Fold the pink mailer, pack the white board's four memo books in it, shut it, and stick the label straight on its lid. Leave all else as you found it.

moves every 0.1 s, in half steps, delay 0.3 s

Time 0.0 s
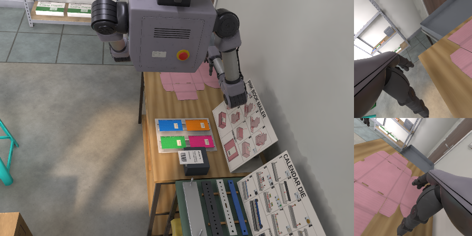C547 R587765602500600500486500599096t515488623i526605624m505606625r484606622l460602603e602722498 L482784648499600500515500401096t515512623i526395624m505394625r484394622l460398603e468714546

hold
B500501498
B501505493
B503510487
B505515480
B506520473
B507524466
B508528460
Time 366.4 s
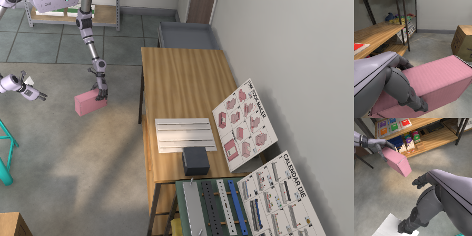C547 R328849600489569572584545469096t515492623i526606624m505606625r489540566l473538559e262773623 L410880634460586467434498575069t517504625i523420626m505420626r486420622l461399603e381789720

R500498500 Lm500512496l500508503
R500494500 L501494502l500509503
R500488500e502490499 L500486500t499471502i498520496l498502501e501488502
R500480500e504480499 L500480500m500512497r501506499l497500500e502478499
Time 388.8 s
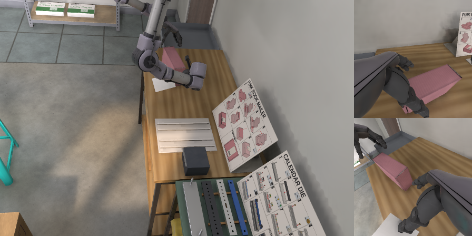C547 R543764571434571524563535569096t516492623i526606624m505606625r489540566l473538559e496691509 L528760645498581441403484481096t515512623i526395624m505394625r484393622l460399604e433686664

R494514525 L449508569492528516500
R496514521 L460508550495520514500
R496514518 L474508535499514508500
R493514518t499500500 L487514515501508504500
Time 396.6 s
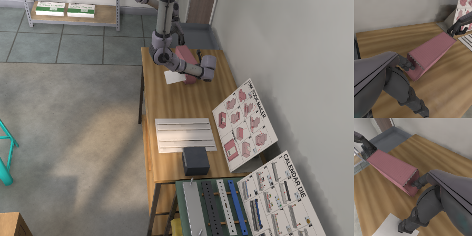C547 R560774596432570521564542565096t515493623i525601626m505606625r489540566l473538559e513701535 L534774667464572440408463511096t515512623i525404626m505394625r484393622l460399604e463695678

Ri501512495
Li501494499
Ri501509496 Li501492498
R495498506502496503500 L504498492497502500500
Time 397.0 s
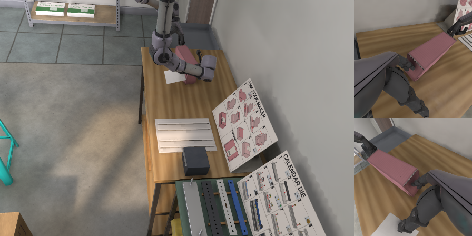C547 R560774596432571521564542565096t516493623i526605625m505606625r489540566l473538559e513701535 L535774667464572440408463511096t515512623i525406627m505394625r484393622l460399604e463695678

R495494506502496509500 L502492493496502505500i501491498
R495490506501496512500 L502488493493502510500i501490498
R495486506501496514500i501505498 L505484494493502513500i501489497
R495486506501496517500 L504484492491502514500
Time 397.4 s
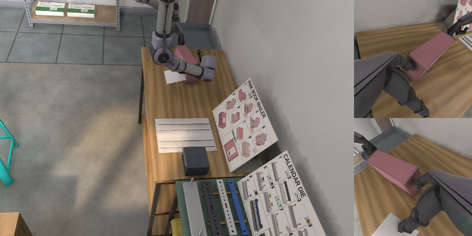C547 R560773596432570521563543564096t516493623i526608623m505606625r489540566l473538559e513701535 L534774667463571440408462510096t515512623i525407627m505394625r484393622l460399604e463695678

R496486505500496520500t499500500i500504498 L503484490491504517500i501489497
R496488505501494522500i500502499 L504486492489502519500
R496490505501494522500i500501500 L504488492489502519500
R495492506501494522500i500501500 L504490492489502519500
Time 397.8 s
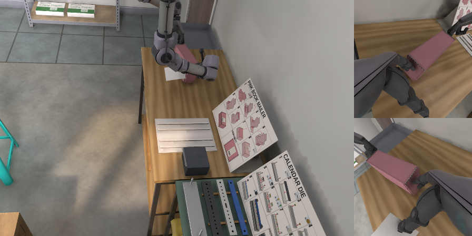C547 R559770596423561520558552563096t516492623i526610623m505606625r489540566l473538559e517701536 L534771666454563437414450513096t515512623i525406626m505394625r484393622l460399604e467695680

R495494506503496520500 L504490492491502517500i501490498
R495494506502496519500i500501499 L504492492491502514500
R496494505501494514500t501500500 L504494492491502512500i501491498
R496496505503496510500i500503499 L506496491493502508500
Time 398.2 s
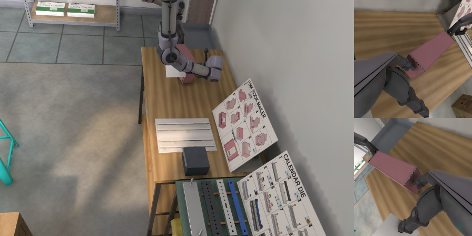C547 R559769596415549519549560563096t515492623i526607624m505606625r489540566l473538559e523701537 L533768666446552434422439515096t515512623i525406626m505394625r484393622l460399604e472696681

L504498492i501493499
Li501493499
R496498508504496502500i500504498 Li501494499
hold
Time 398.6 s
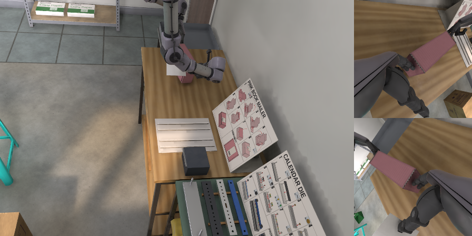C547 R559768595412544518545565562096t516492623i526604625m505606625r489540566l473538559e526701538 L533768666443546432427434517096t515512623i525405626m505394625r484393622l460399604e475696681

Ri501505497 Li501493498
Ri500504499
Ri500502500 Li501492498
Ri500499501
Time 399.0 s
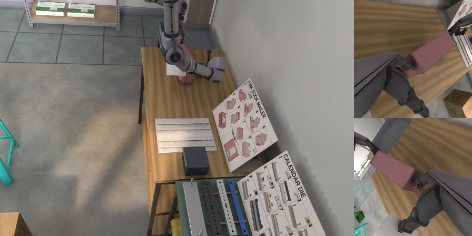C547 R559768595412543517544565562096t516492623i526603624m505606625r489540566l473538559e526701538 L533768666443546433427434517096t515512623i525405627m505394625r484393622l460399604e475696681

Ri500501500
Rt499500500
hold
hold
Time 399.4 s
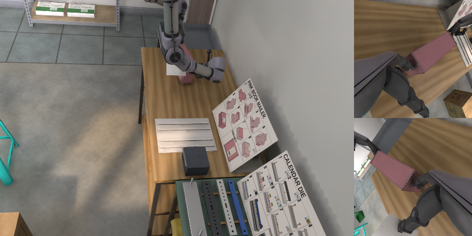C547 R559768595412543517544565563095t516493623i525599626m505606625r489540566l473538559e526701538 L533768666443546433427434517096t515512623i525403626m505394625r484393622l460399604e475696681

R481498502507498492500i501505498 L486500488500502490500
R464500495508498484500i501506498 L469502483502504483500
R451502492507498482500 L459504479504504482500
R461502495507498482500t501499500 L467502480504502482500i501495499
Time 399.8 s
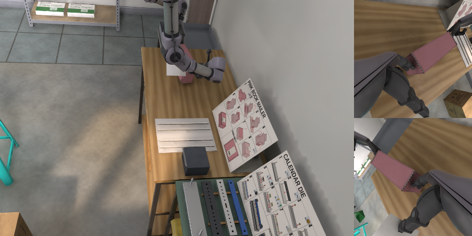C547 R558768595413546517545563563095t515493623i525598626m505606625r489540566l473538559e524701538 L533768666444549433425436516096t515512623i525403626m505394625r484393622l460399604e473696681

R468500497505498484500 L471500482504502482500
R465500497505498484500i501505498 L469502483503502485500
R465502497503498485500 L472504483502502486500
R469502499505500486500i500504499 L478502484503502488500i500496499
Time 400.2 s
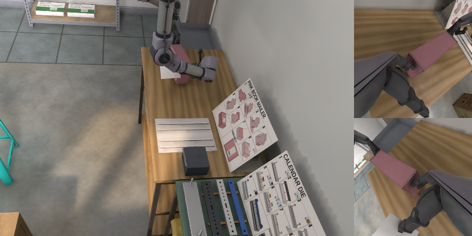C547 R550769593420557518553555564096t516492623i525599626m505606625r489540566l473538559e511701533 L525769663450559437418445514096t515512623i525403627m505394625r484393622l460399604e460694679

R474500499504500489500t500501500 L481502485503500488500i500495499
R476500498503498490500i500503499 L482502486501500489500
R480502500504498492500i500503499 L485502487501502492500i501493498
R484502502504498495500 L489500489501502494500i501493498
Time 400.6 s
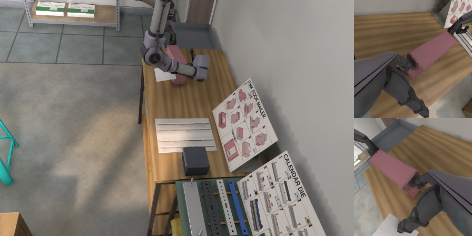C547 R544770591427565519560548564095t516492623i525598626m505606625r489540566l473538559e501699530 L519770661455566440413452512096t515512623i525404627m505394625r484393622l460399604e451692678

R487500503502498496500i500504499 L491500492499502496500i501492497
R490500503i500504500 L494502492
R492504503 L497504492498502497500i501493497
R495506504t499500500i500504499 L500504493
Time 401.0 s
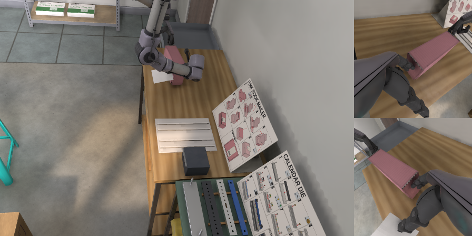C547 R541771590430569519562545564093t516493623i525595626m505606625r489540566l473538559e496698528 L516771660458569441411455510096t515512623i525401626m505394625r484393622l460399604e447690677

R496506505i501505499 L501506494i500495499
R496506505i501507498 L501506494i500497500
R498504504 L501504494i500499500
R498504504i501509498 L501504494i500499500
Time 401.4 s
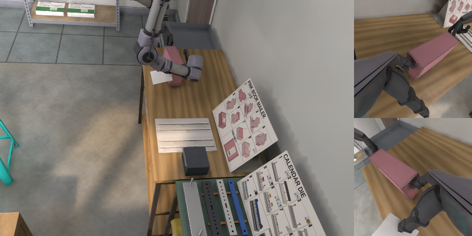C547 R540772590430569519562545565091t515493623i525592627m505606625r489540566l473538559e495698528 L515772659458569441411455510096t515512623i526399625m505394625r484393622l460399604e446690676

L502504496
hold
R500500503i501505499 L500500497
R500500500 L500500500i500496499
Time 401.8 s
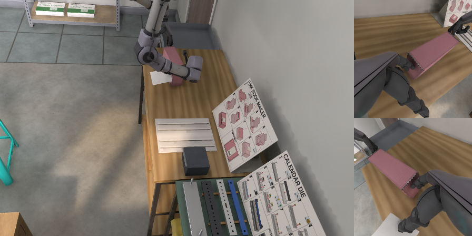C547 R540773590430569519562545565093t515493623i525595626m505606625r489540566l473538559e496698529 L515773659459569441411456510096t515512623i525403627m505394625r484393622l460399604e447691676

R502500496t501500500 L498500504
R504500492 L497500510i500496499
R505500486i500502500 L497500515
R505498484i500504499 L497500515i500495499
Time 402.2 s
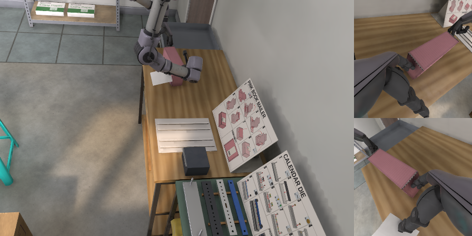C547 R540773589430569519562544565094t515493623i525597626m505606625r489540566l473538559e496698528 L515773660459569441411456511096t515512623i525402626m505394625r484393622l460399604e447690676

Ri500505499 L497500510
Ri501505499 L498500504i500497499
hold
hold
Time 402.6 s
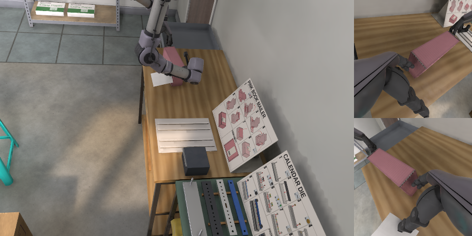C547 R541773587430569519561544565096t516493623i526603625m505606625r489540566l473538559e497697526 L514773662458569441411456512096t515512623i526396625m505394625r484393622l460399604e447690678

hold
Rt499500500
hold
hold
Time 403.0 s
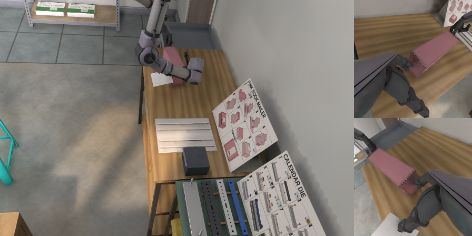C547 R541773587430569519561544565096t516493623i526606624m505606625r489540566l473538559e497697526 L514773663458569441411456512096t515512623i526395624m505394625r484393622l460399604e447690678

hold
hold
hold
Rt501500500
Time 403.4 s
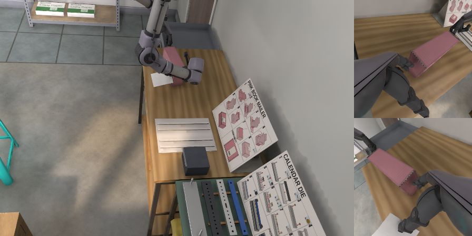C547 R541773587430569519561544565096t515493623i526606624m505606625r489540566l473538559e497697526 L514773663458569441411456512096t515512623i526395624m505394625r484393622l460399604e447690678

hold
R496510498 L496510498
R489528496 L489528496
R485540494 L485540494
R486540495 L485538494
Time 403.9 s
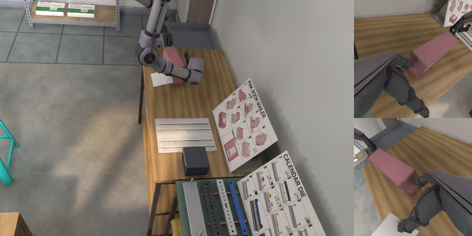C547 R541774587430569519561544566096t516493623i526606624m505606625r489540566l473538559e497697526 L514774662458569441411456512096t515512623i526395624m505394625r484393622l460399604e447690678

R488532497 L489532496
R492522499 L493522498
R494512502 L498512497
R496504505t499500500 L501504494
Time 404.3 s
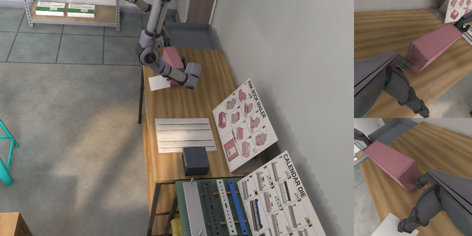C547 R538782585430569519561544566096t516493623i526606624m505606625r489540566l473538559e498698528 L511782661458569440411456512096t515512623i526395624m505394625r484393622l460399604e449692675

R498500507 L502502493
R498500507 L501500492
R497500510 L504500489
R495500514 L505500486
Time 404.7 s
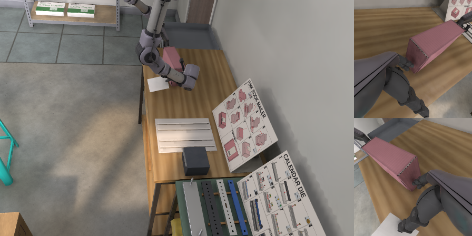C547 R537784586430569519561544566096t515493623i526606624m505606625r489540566l473538559e497698529 L511784660458569441411456512096t515512623i526395624m505394625r484393622l460399604e450693674

R495500514 L503500488i500499500
R493500510t501500500i500503499 L501500489
Ri501506498 Li501493498
Ri501507497 Li501491497
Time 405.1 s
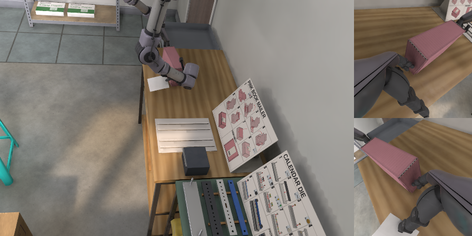C547 R537784588431569519562544565096t515493623i525601626m505606625r489540566l473538559e497698530 L511784659459569441411456510096t515512623i525400626m505394625r484393622l460399604e450693673

Ri501508497 Li501490496
Ri501509497 Li501489496
R499498508i501510496 L504498492i501488495
R500496510i501511496 L508496494i501487495
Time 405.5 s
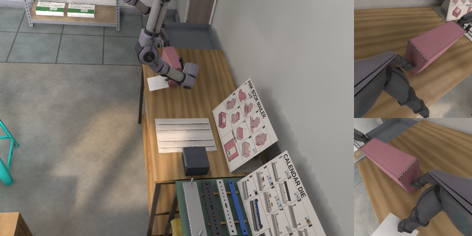C547 R537784588431570520563544564096t516493623i525601626m505606625r489540566l473538559e496698530 L511784659459569441411456510096t515512623i525400626m505394625r484393622l460399604e449693672

R507494512i501512495 L514492495i501487495
R512490516 L519488495i501488495
R515486516i501511495 L522488496i501489495
R516486518t499500500i501512495 L523488497i501491496
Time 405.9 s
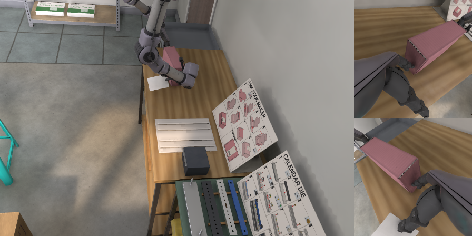C547 R538783588431570519563545564096t516493623i526603625m505606625r489540566l473538559e497698530 L512783659459570441411455509096t515512623i526396625m505394625r484393622l460399604e450693673

R519488518 L526488498
R523488520i501512495 L530488500
R524490522 L533490500
R523492520 L532492499i501493497
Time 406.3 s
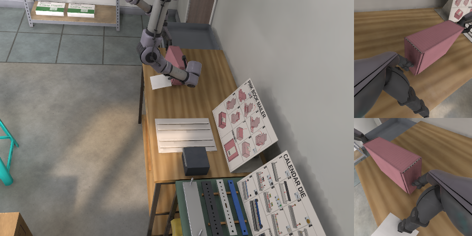C547 R542781589431570519563545563096t515493623i526605625m505606625r489540566l473538559e500699531 L516781661459570441411455509096t515512623i526393624m505394625r484393622l460399604e452693674

R521492521506496501500 L530494497
R519494518 L526496495
R513496517t501500500i501507497 L522496496
R511498517i501506497 L521498494
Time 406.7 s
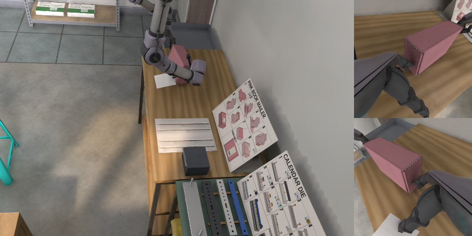C547 R548780592431570520563545563096t515493623i526608623m505606625r489540566l473538559e504700532 L522780663459570441411455509096t515512623i526394624m505394625r484393622l460399604e456694676

R507498515 L515498493
Ri501506498
Ri501505498 L504498489i501493497
Ri501506498
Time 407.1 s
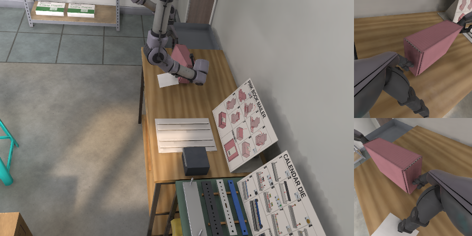C547 R551780593431570520563545563096t516493623i526607624m505606625r489540566l473538559e507700533 L526780664459570441411455509096t515512623i526394624m505394625r484393622l460399604e459695676

hold
hold
Li501495498
hold
